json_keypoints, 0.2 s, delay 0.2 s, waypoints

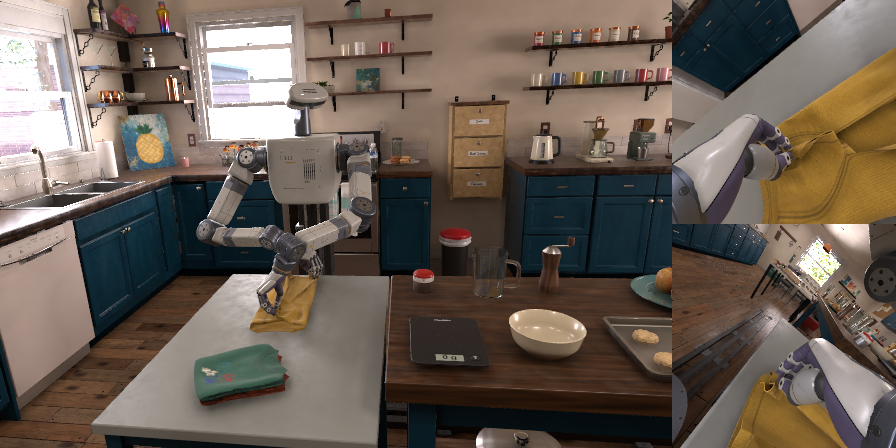R 298 60 827, -2 27 -96, -7 96 27, 0, tips 15 48 121, 21 58 126, 5 57 126, -13 50 121, -27 52 109. L 610 -11 835, -2 19 -98, -8 98 19, 0, tips 18 -48 121, 23 -61 127, 5 -53 125, -12 -50 121, -28 -51 109. Base. Camera 1918 366 1481, -96 -12 -27, -12 99 -4
{"right": {"points": [300.7, 27.5, 942.5, 298.9, 50.0, 824.2, 297.5, 69.3, 829.6], "thumb": [14.9, 48.3, 120.7], "index": [21.3, 58.4, 126.2], "middle": [4.7, 56.7, 125.7], "ring": [-12.7, 49.8, 121.2], "little": [-27.4, 51.6, 109.5]}, "left": {"points": [611.9, -34.4, 952.4, 609.3, -1.7, 836.5, 610.8, -21.3, 832.7], "thumb": [17.8, -48.3, 121.2], "index": [22.8, -60.7, 126.7], "middle": [4.7, -52.7, 124.8], "ring": [-12.4, -49.7, 121.5], "little": [-27.8, -51.1, 109.4]}, "base": [0.0, 0.0, 0.000]}

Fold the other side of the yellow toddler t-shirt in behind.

{"right": {"points": [298.9, 41.6, 944.8, 298.4, 53.8, 825.0, 297.0, 73.4, 828.7], "thumb": [20.8, 78.7, 101.4], "index": [19.3, 31.7, 113.5], "middle": [5.0, 43.6, 119.1], "ring": [-12.7, 50.6, 121.2], "little": [-27.3, 52.5, 109.5]}, "left": {"points": [611.8, -34.5, 953.4, 610.0, -7.6, 836.0, 611.6, -27.3, 833.2], "thumb": [21.4, -79.0, 100.6], "index": [19.3, -31.9, 113.4], "middle": [5.1, -42.2, 119.3], "ring": [-12.4, -51.4, 121.5], "little": [-27.8, -51.0, 109.4]}, "base": [-0.1, -0.2, -0.001]}
